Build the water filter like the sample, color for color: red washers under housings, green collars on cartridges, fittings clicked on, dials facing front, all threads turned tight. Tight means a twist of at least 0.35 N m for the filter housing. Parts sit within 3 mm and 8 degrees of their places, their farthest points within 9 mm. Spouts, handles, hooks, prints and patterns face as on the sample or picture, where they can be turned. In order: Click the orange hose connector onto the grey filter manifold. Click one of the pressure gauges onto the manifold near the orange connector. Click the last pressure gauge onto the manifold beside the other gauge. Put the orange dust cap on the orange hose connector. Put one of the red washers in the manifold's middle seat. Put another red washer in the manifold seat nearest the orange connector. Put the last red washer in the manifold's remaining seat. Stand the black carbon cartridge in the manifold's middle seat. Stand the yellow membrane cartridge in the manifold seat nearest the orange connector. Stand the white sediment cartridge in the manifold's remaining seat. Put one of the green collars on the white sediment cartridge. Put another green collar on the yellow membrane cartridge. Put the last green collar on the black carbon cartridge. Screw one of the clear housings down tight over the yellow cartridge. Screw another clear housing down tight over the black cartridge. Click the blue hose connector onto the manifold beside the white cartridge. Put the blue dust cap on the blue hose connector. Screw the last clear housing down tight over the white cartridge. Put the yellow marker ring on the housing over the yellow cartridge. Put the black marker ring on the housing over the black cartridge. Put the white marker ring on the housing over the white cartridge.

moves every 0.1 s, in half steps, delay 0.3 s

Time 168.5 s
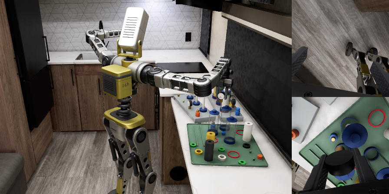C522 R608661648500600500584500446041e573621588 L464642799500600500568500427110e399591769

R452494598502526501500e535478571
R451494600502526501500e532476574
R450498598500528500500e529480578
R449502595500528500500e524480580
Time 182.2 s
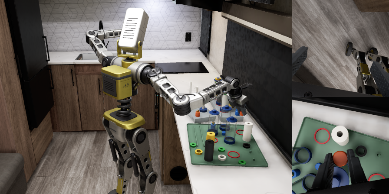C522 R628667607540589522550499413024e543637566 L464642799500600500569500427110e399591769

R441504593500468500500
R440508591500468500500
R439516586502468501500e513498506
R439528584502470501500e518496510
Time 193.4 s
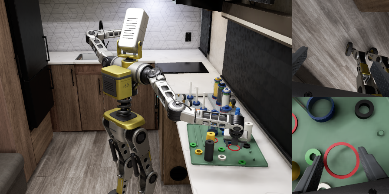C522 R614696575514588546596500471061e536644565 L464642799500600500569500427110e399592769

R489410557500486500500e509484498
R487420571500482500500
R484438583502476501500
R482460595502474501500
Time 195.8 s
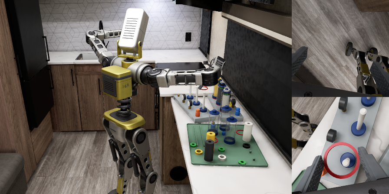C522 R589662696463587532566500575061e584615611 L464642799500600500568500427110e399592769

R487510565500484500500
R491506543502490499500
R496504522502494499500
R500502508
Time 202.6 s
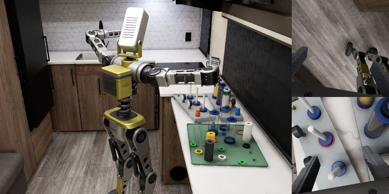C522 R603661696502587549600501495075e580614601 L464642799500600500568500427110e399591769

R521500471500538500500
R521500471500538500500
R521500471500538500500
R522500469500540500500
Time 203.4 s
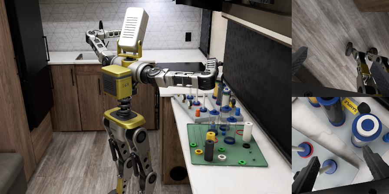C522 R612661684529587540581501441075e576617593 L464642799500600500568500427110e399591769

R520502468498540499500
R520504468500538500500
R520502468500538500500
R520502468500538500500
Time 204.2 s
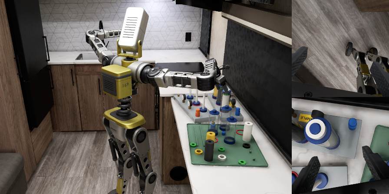C522 R621661670546587518535501406075e575617591 L464642799500600500568500427110e399591769

R518502468499538502500
R518502468499538502500
R518502468500538500500
R516502467498538499500
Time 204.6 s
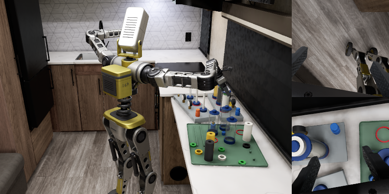C522 R625662663549587504507501400075e576617592 L464642799500600500568500427110e399591769

R516502467498538499500e505492510
R516502467500540500500e505490510
R516502467500540500500e505492510
R514504469500538500500e505496510
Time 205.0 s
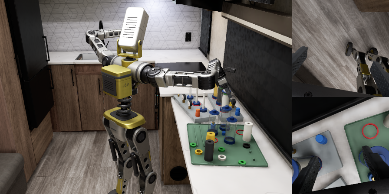C522 R628663656548587489478500402075e577616594 L464642799500600500568500427110e399591769

R514504469500538500500e505496510
R514502469500538500500e507496512
R515502469500538500500e507496512
R515504469500538500500e506492514
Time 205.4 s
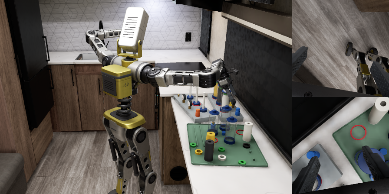C522 R632663649542587477451501413075e578615596 L464642799500600500568500427110e399591769

R514504469500538500500e506494514
R514502469500538500500
R512506468500538500500
R513510470500538500500
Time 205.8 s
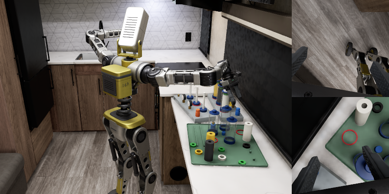C522 R635664642534587466428501431075e579614599 L464642799500600500568500427110e399591769

R513512470500540500500
R513514470500540500500
R513520470498538499500
R513530470500538500500
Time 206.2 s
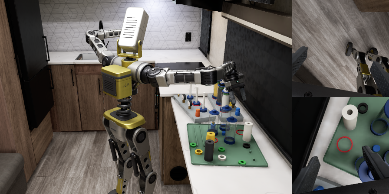C522 R638666636522588457411501455075e581614602 L464642799500600500568500427110e399591769

R513550470500538500500
R512568474500536500500
R508578479500528500500
R506576487500518500500
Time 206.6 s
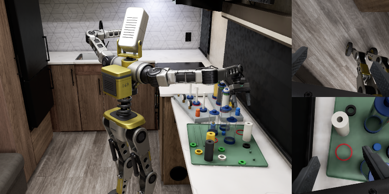C522 R640673629509588453402500482075e583615607 L464642799500600500568500427110e399591769

R502558492
R501536498501502498500
R500516500
hold
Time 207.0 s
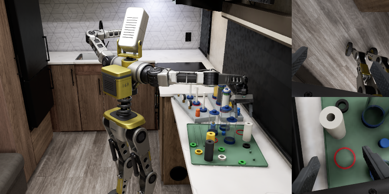C522 R642688626501587451400500497075e585621611 L464642799500600500568500427110e399591769

hold
R500500500500500500493
hold
hold
hold
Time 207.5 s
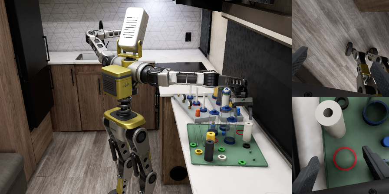C522 R642690626502587452400501497075e585621612 L464642799500600500568500427110e399591769

R500502500
R500514500
R500530500
R499550502
R499562502e506518521
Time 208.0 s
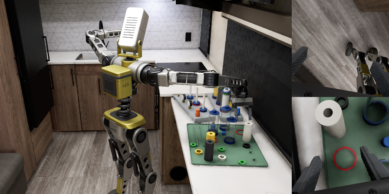C522 R642691626502587452400501497068e585622612 L464642799500600500568500427110e399591769

R501566502500498500500e505518525
R501562502
R500548500
R500532500
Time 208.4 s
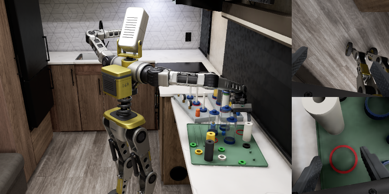C522 R642703626502587451400501497068e586626616 L464642799500600500568500427110e399591769

R500514500
R499504502
hold
hold
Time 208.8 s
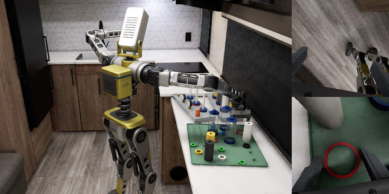C522 R642711626502587451400501497067e587629619 L464642799500600500568500427110e399591769

R500502500500500500486
hold
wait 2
R500494500
R500478500500500500492
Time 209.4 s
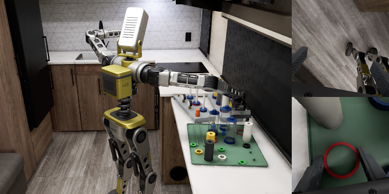C522 R642711626502587451400500497060e587629619 L464642799500600500568500427110e399591769

R500448500
R500416500
R500398500
R500390500
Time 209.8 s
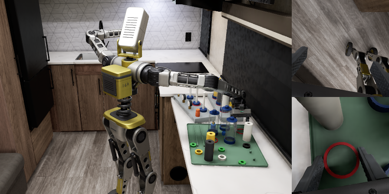C522 R642706626502587451400500496060e586627617 L464642799500600500568500427110e399591769

R502394507500498500500
R507400519500492500500
R513416541500484500500
R519436570499474502500
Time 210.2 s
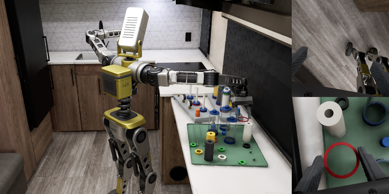C522 R642683627503588452400501496060e585619611 L464642799500600500569500427110e399591769

R517454591498466501500
R508462600498462499500e507472554
R493464600501462498500
R477464598502462499500
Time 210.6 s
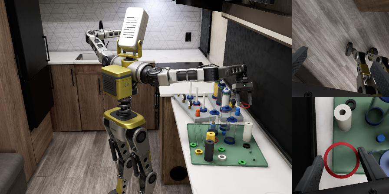C522 R645668640510587453402500478060e586613618 L464642799500600500569500427110e399591769

R462466593500462500500
R450466585500462500500
R437470577500462500500
R428478568499462502500
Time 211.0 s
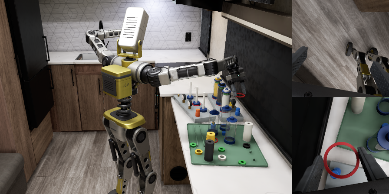C522 R641661661524587458413501451060e586608626 L464642799500600500568500427110e399591769

R419490561499462502500
R415508554500462500500
R412522545500462500500e499494498
R407530539501462502500
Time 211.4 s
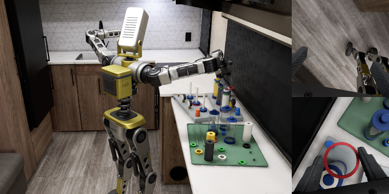C522 R625656677535587466430500428060e585605626 L464642799500600500568500427110e399591769

R411532532501464502500
R421530527499468502500
R439524517499476502500
R459516511500486500500
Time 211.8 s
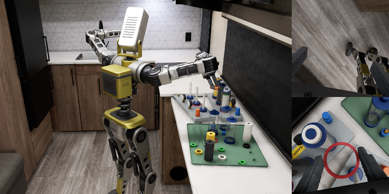C522 R606661685544587478453501412060e585605626 L464642799500600500569500427110e399591769

R477508506500492500500
hold
hold
hold
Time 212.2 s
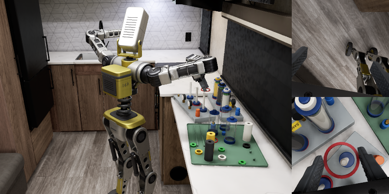C522 R596664688546587483465500406060e586605628 L464642799500600500568500427110e399591769

hold
R500514500
R500530500
R500556500
R498578499e506528514
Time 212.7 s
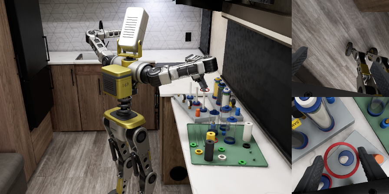C522 R596665688546587483465500406060e586606628 L464642799500600500568500427110e399591769

R498592499e506528514
R498592499
R498580499
R498566499
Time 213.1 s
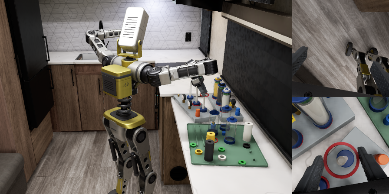C522 R596678688546587483465500406060e587611631 L464642799500600500569500427110e399591769

R500546500
R500528500
hold
R500502500
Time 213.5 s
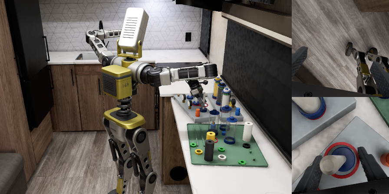C522 R596695688546587483465500406060e588618634 L464642799500600500568500427110e399591769

hold
R500500500
hold
R500506500
R500514500
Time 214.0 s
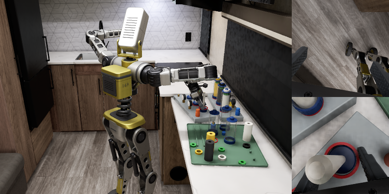C522 R596697688546587483465500406060e588619634 L464642799500600500568500427110e399591769

R500518500
R500520500
R500518500
R499514502
hold
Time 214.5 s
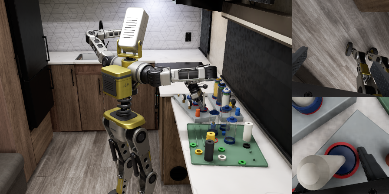C522 R596700688546587483465500406060e588621635 L464642799500600500568500427110e399591769

R500502500
hold
hold
R500500500500500500514
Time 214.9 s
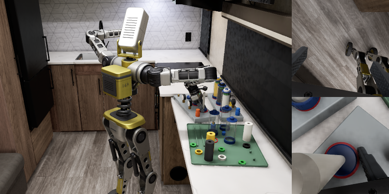C522 R596702688546587483465500406060e588621636 L464642799500600500568500427110e399591769

hold
hold
hold
R500492500
R500476500
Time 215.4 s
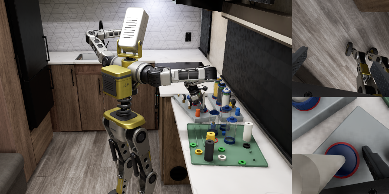C522 R596702688546587483465500406074e588621636 L464642799500600500568500427110e399591769

R500452500e499472489
R500424500e497458480
R500404500e495452474
R500396500e493454475
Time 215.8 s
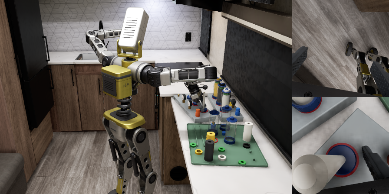C522 R596697688546587483465500406074e588619634 L464642799500600500568500427110e399591769

R500394500e492456477
R501398498e492460479
R506412487500498500500e490468470
R512434468500492500500e488480448
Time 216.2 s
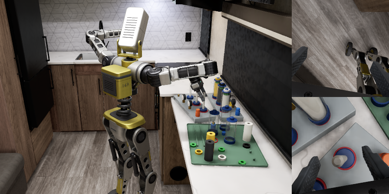C522 R596675688546587483466500406074e587609629 L464642799500600500568500427110e399591769

R519458443500484500500
R526478418500478500500
R527494404500476500500
R522504398500474500500
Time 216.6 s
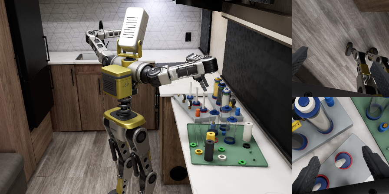C522 R598660681547587487472501404074e584605618 L464642799500600500569500427110e399591769

R518508399498474499500
R512508397498474499500
R506508397500474500500
R499510398499474502500
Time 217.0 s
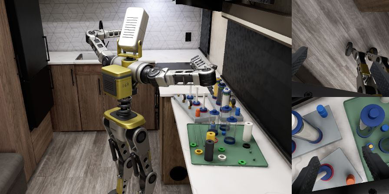C522 R603660660548587496490501400074e574617591 L464642799500600500568500427110e399591769

R495510396498474501500e389592430
R491512397498474499500
R484518399498474499500
R478524399498474499500e376566476
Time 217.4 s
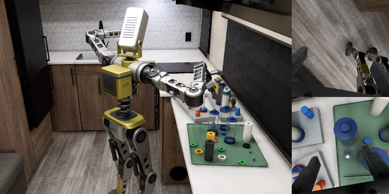C522 R603662638548588505510501400074e553636571 L464642799500600500568500427110e399591769

R476532405500476500500e380558489
R474540413500478500500e389544500
R476552432498482501500e409530504
R485566460498488501500
